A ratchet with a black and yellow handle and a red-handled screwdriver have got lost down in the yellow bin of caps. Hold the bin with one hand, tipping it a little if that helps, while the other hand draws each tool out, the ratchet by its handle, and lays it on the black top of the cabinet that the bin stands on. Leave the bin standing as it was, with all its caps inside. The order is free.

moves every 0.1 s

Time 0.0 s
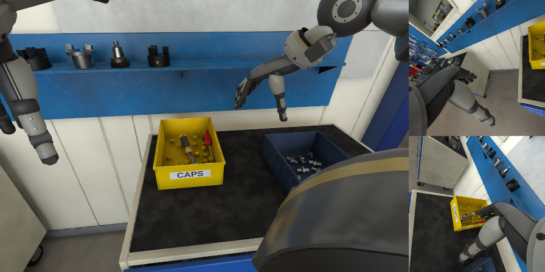C532 R527543342500600500421500562081t513490603i518589604m503590605r489590602l476588586e609506283 L454528292500600500579500438080t513510603i518411604m503410605r489410602l476412586e413496225

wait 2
Li501500500r500509501l500502501
Lm501500500r500536496l502520506
Li502500500m502500500r502553473l505545497
Lr502542457l506551473
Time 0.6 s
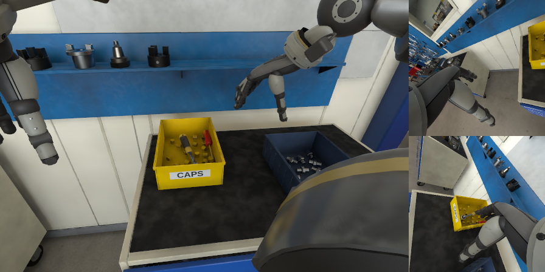C532 R527543342500600500421500562081t513490603i518589604m503590605r489590602l476588586e609506283 L454528292500600500579500438080t513510603i519411604m504410605r489449595l479436591e413496225

Lr502518464l503530461
Ll501509472
Ll501500489
Lr500500495l501500495
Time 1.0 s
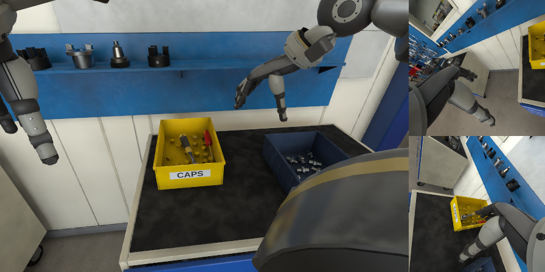C532 R527543342500600500421500562081t513490603i518589604m503590605r489590602l476588586e609506283 L454528292500600500579500438080t513511603i520411604m505410605r491467560l482468554e413496225

Lr500499497
Ri501500500r500491501l500498501 Lr500500497
Rm501500500r500464495l502480506 Lr500500499
Ri502500500m502500500r502447472l505455497
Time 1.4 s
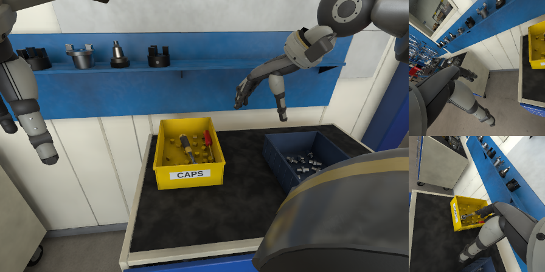C532 R527543342500600500421500562081t513490603i518589604m504590605r489575603l477581589e609506283 L454528292500600500579500438080t513511603i520411604m505410605r492466556l482467550e413496225

Rr502458456l506449473
Rr502482464l503470461
Rl501491470
Rl500500489
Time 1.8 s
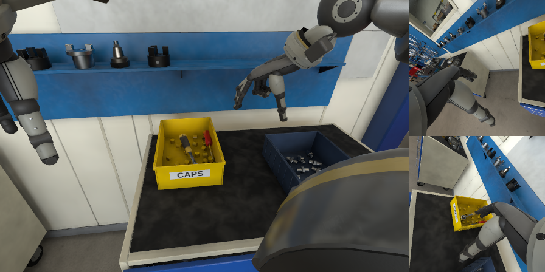C532 R527543342500600500421500562081t513489603i520589604m505590605r491533559l482532555e609506283 L454528292500600500579500438080t513511603i520411604m505410605r492466556l482467550e413496225

Ri500499501r500501496l501500496 Li500501501
R495505506500497500500t500503501i500494501m500496500 L502507507501503501500t500496501i500506501m500504500
R487512516501492500500t500507501i500490501m500493500 L506517518503508502500t500493501i500510501m500507500e503501505
R480519527502487500500t500510501i500490500m500490500 L508527530504512502500t500491501i500510500m500510500e505503510
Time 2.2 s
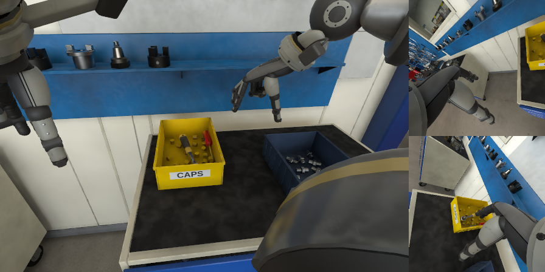C532 R524545345500600501418500557079t513493604i520582607m505586605r492534556l482532551e608508288 L455531296499600502575502434078t513507604i520418607m505414605r492466556l482467550e414497226

R476524533502483499500t500511500i500493499m500490500 L510533537505515503500t500490500i500507499m500510500e504512516
R473526535502481499500t500510500i500494499m500489500 L511536540506516503500t500490500i500506499m500511500
R472526536503481500500t500510500i500492500m500489500 L511537540507517503500t500489500i500508500m500511500
R473525535503482500500t500511500i500490500m500489500 L512537539507517503500t500489500i500510500m500511500
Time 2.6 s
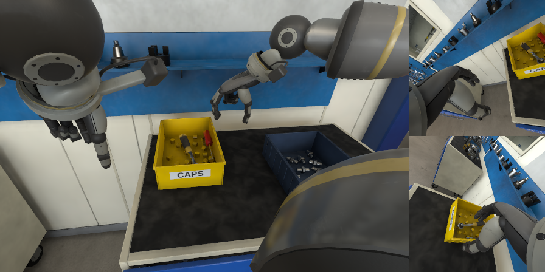C532 R514556359500600504406499534053t513506605i520572605m505572605r492534556l482532551e600516308 L460546312496599511558511419053t513494604i520428605m505428605r492466556l482467550e416504234

R473525534503482500500t500505500i500499500m500499500l500500499 L511537539507517503500t500489500i500510500m500510500e503533520
R472526535503482500500t501515498i500494499m500494499r500500498l500500498 L511537540506517503500t500492499i500504499m500504499r500500499l500500499e504535520
R472527536503482500500t500501500i500497500m500497500r500499500l500500499 L511537540506517503500t500501500i500501500m500501500r500500499l500499500
R473526535503482499500t500499500i500499500m500498500 L511537540506516503500t500501500i500502500m500502500r500499500l500499500e508536518
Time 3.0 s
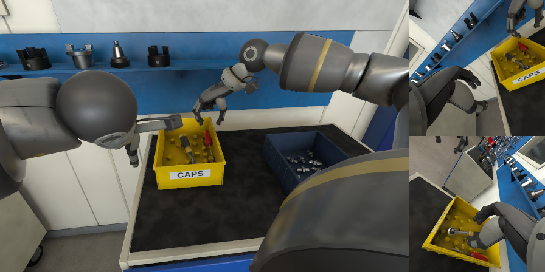C532 R502567375499600507400498507034t513518604i520564605m505565605r492534555l482533549e587529325 L464562329495598520535521409035t513484604i520436605m505436605r492466555l482467550e418518243

R473525535503481499500t500510498i500494499m500494499r500500499 L511536540507516503500t500498500i500501500m500501500r500500501l500500501e509546517
R473525535503481500500t499500500i500499500m500499500r500501500l500500501 L511536540506514503500t501484497i500507499m500507498r500500499l500500499e513547517
R473526536503482500500 L510536540505511502500t500499500i500501500m500501500r500501500l500501500e519546517
R476523532503484500500t500494501r500500501 L510531537503507501500t500498500i500502500m500502500r500500499e523539516
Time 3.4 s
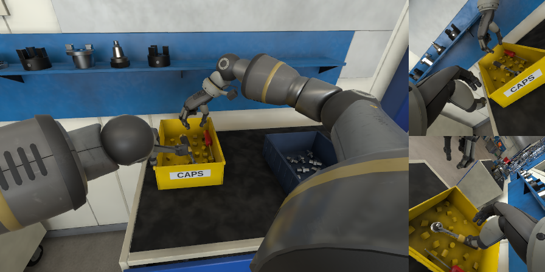C532 R490578390497599510402499480033t512518604i520563605m505563605r492534555l482533550e566544337 L469577347496596529515529406023t513477603i520441605m505441604r492466555l482467550e424537250

R480518525502487499500 L508525530502504501500t499506501i500498500m500498501r500500501
R488511516502492499500 L505516519
R495505507501497500500 L502507508
hold
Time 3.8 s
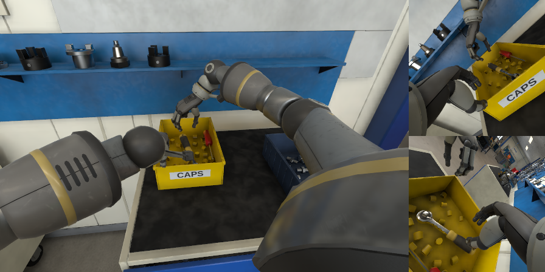C532 R484583397496599512406500467036t513515604i520563605m505564605r492534556l482533550e552549341 L471585356496595531511531406031t513482604i520439605m505439605r492467556l482468550e431544255

hold
R500502500 L500502500i500499500
R500509500 L500513500t500496500i500502500m500503500
R500517501 L500525500i500501500m500501500r500500499e502522499
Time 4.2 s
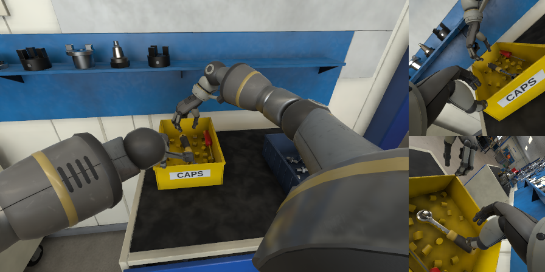C532 R484585397496599512406500467036t513515604i520563605m505564605r492534556l482533550e552550341 L471587356496595531511531406030t512482604i520439605m505439605r492467556l482468550e431545255

R500525501500499500500 L500528500t501487497i500506499m500506498r500500498l500499499e503529497
R500529501 L499523500t500499500i500501500m500502500r500499500l500499500e504523497
R500525501 L499512500t500499501i500503501m500504501r500500501e502510498
R500518500 Lt500501501i500502501m500503501r500500501
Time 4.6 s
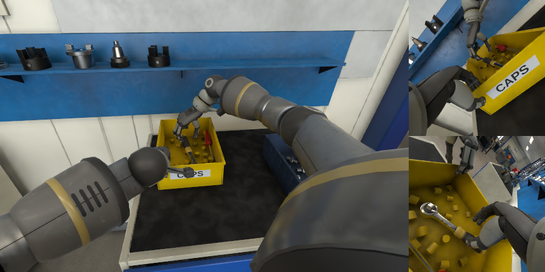C532 R484596398495599512406500466036t513515604i520563605m505564605r492534556l482533550e551553340 L471596356496595531511531406021t513476604i520442605m505443605r492466555l482467550e432554254

R500511500 Lt500498500i500504500m500504500
Lt500496500i500505500m500505500
Li500505500m500505500
Lt500497500i500505500m500505500
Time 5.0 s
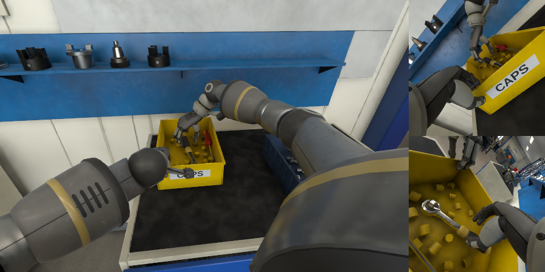C532 R484598398495599512406500466036t513515604i520563605m505564605r492534556l482533550e551554340 L471596356496595531511531406012t513473604i520448605m505449605r492466556l482467550e432554254

Lt500497500i500505500m500505500
Lt500497500i500505500m500505500
Lt500497500i500505500m500505500
Lt500496501i500506500m500500499
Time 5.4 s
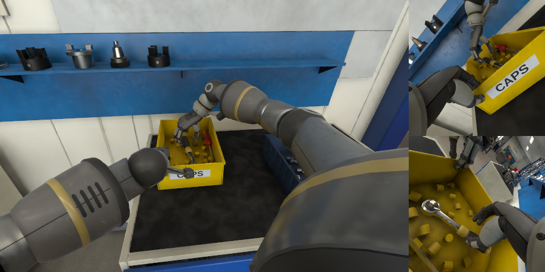C532 R484598398496599512406500466036t513515604i520563605m505564605r492534556l482533550e551554340 L471596356496595531511531406004t513470604i520453606m505454606r492466556l482467550e432554254

Lt500496500i500501499m500500499
Lt500495500
Lt501489496i498509497m499507497r500500499l501500499
Lt502478490i496515495m499513494r500500497l501500498
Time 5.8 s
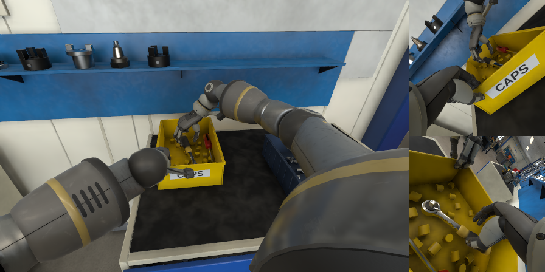C532 R484598398496599512406500466036t513515604i520563605m505564605r492534556l482533550e551554340 L471596356496595531511531406001t513467605i520454606m505453605r492466556l482467550e432554254

R500502500 Lt504470483i495520492m499517491
R500511500 L500500500t504471483i496519491r500500497l500500498
R500521500 Li497520491m499516491l500500498
R500524500 Lr500500498
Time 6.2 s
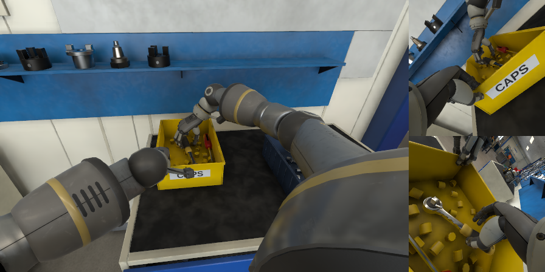C532 R484603398496599512406500466036t513515604i520563605m505564605r492534556l482533550e551556340 L471596356496595531511531406000t512466604i519455606m505455605r492466552l482467547e432554254

R499519500500501500500 Li496519491r500500498l500500498
R500510500
R500503500 Lt505470483i496518491r500500498l500499498
R500500500
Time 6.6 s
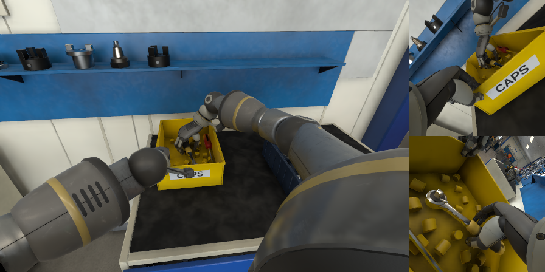C532 R484608398496599512406500467036t513515604i520563605m505564605r492534556l482533550e550558339 L471596356496595530511531406000t512467604i520456606m504456605r492467549l482466544e432554254

Rt500502500i500498500m500499500
Rt500506500i500495500m500495500 Lt504470483r500499499l500499498
Rt500509500i500492500m500492500
Rt500510500i500490500m500490500
Rt500504500i500495500m501500500 Lr500499499
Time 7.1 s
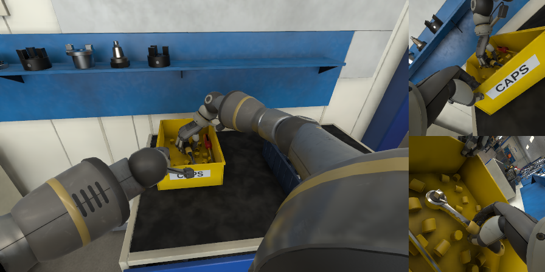C532 R484608398496599512406500467021t513523605i520556606m505557605r492534556l482533550e550558340 L471596356496595531511531406000t512467604i520456606m504456605r492466548l482465543e432554254

Rt500500499i500499500m500499500
Rt501512496i499494498m500495498r500500499l500500499
Rt502524491i498488496m499488495r500500497l501500498
R500499499t503530487i498484494m499485494 Lr499499499
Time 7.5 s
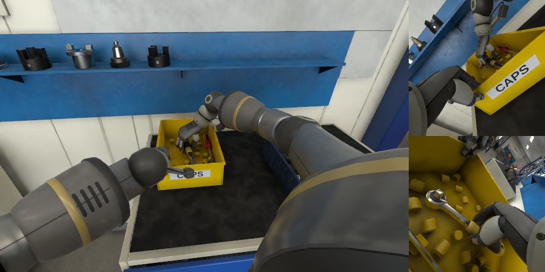C532 R484608398496599512406500467018t513524604i520555605m505555605r492534554l482533549e550558339 L471596356496595531511531406000t512467604i520456606m504456605r492465548l482465542e432554254

R501491497r500500497l501500498
R502481495t504529487i498483494m499486494l501500498
R503470492r500500498
R503462489r500500498l500500498e517482500
